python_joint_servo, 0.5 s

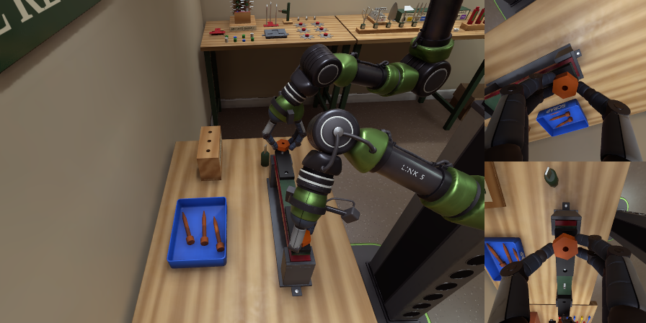R joints -19 -16 126 -8 -71 -169, 407 -125 189, 0 0 -100, -99 -13 0, 28, tips 0 -22 144, 12 22 146, -12 22 146. L joints -22 -9 119 -41 -101 -108, 403 163 181, 0 0 -100, 48 88 0, 28, tips 0 23 144, 12 -22 146, -12 -22 146. Torso joints 809. Base. Camera 513 455 684, 2 -72 -69, -100 1 -3
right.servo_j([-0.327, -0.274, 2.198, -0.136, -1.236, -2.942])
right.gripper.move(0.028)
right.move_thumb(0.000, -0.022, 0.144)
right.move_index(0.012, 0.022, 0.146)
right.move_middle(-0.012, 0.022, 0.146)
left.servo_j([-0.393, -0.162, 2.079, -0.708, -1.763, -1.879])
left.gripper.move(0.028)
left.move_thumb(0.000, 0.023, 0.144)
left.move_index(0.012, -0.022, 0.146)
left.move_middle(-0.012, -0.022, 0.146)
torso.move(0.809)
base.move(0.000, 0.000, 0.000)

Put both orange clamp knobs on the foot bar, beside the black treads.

right.servo_j([-0.328, -0.280, 2.181, -0.137, -1.213, -2.937])
right.gripper.move(0.013)
right.move_thumb(0.000, 0.002, 0.134)
right.move_index(0.012, 0.001, 0.138)
right.move_middle(-0.012, 0.001, 0.138)
left.servo_j([-0.393, -0.163, 2.074, -0.707, -1.758, -1.875])
left.gripper.move(0.012)
left.move_thumb(0.000, 0.004, 0.138)
left.move_index(0.012, -0.005, 0.140)
left.move_middle(-0.012, -0.006, 0.140)
base.move(0.000, 0.000, 0.001)
